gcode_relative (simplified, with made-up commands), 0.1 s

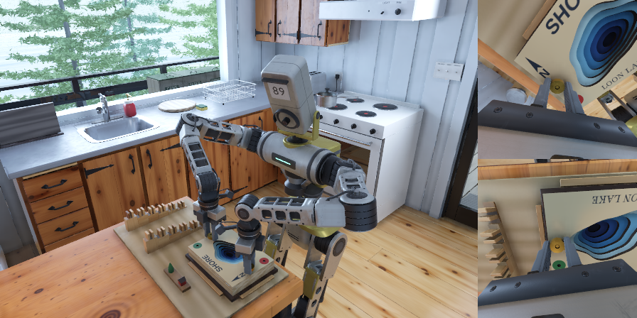R 415 -45 74, 0 0 -100, -18 98 0, 26. L 415 159 75, 0 0 -100, -86 -52 0, 27. Base. Camera 928 770 802, -56 -71 -42, -77 63 -3

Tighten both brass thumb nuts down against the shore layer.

T1 G91 G1 X0.6 Y-0.6 Z0.0 A0.1 B0.0 C-11.8 S0.0
T2 G91 G1 X0.0 Y0.0 Z0.0 A-0.1 B0.0 C-11.7 S0.0
